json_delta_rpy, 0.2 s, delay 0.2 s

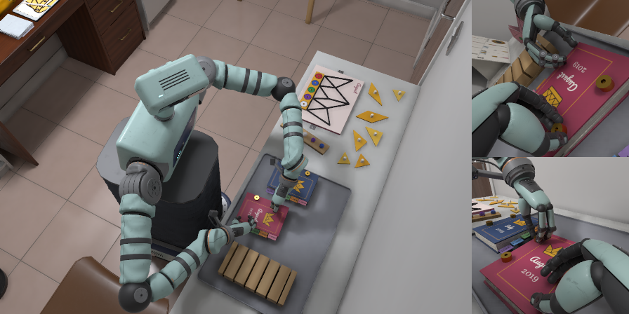R 373 -125 48, -15 69 -71, 97 22 1, 23, tips 13 22 104, 20 57 105, 5 57 105. L 468 -36 46, 0 0 -100, 10 99 0, 9, tips 13 -27 104, 20 -48 105, 6 -50 105. Base. Camera 547 -639 1438, -18 46 -87, 94 33 -2

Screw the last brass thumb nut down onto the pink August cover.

{"right": {"position": {"x": -0.2, "y": 0.4, "z": 0.1}, "grip": 0.30}, "left": {"position": {"x": 0.1, "y": 0.9, "z": -0.4}, "rotation": {"roll": 0.1, "pitch": 0.0, "yaw": -19.2}, "grip": 0.00}}
